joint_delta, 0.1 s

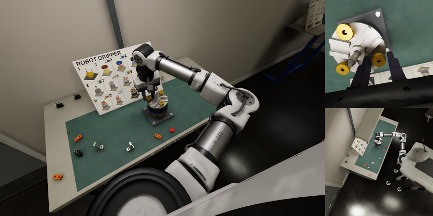R joints 69 89 -83 108 91 -97 -149, 699 -128 987, 0 0 -100, -13 99 0, 33. Torso joints 684. Base. Head -21 51. Camera 241 -27 1470, 59 -22 -78, -36 -93 0

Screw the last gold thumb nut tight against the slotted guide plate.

R498496503500497496407467 B500500500
